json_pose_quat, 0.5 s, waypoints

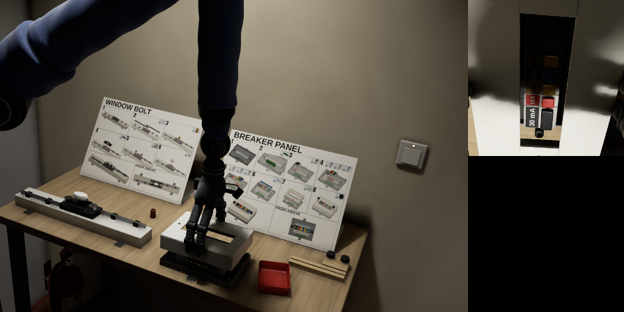R 159 -719 102, 0 0 -100, -86 50 0, 147, tips 0 -89 178, 15 80 179, -15 80 179. Base. Camera -966 -582 829, 90 -15 -40, -12 -99 9
{"arm": {"position": [0.159, -0.719, 0.102], "rotation": [0.001, 0.498, -0.867, -0.001], "gripper": 0.147, "thumb": [0.000, -0.089, 0.178], "index": [0.015, 0.080, 0.179], "middle": [-0.015, 0.080, 0.179]}, "base": [0.000, 0.000, 0.000]}

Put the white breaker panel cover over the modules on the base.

{"arm": {"position": [0.160, -0.718, 0.080], "rotation": [0.000, 0.498, -0.867, 0.002], "gripper": 0.132, "thumb": [0.000, -0.076, 0.182], "index": [0.015, 0.069, 0.181], "middle": [-0.015, 0.068, 0.181]}}
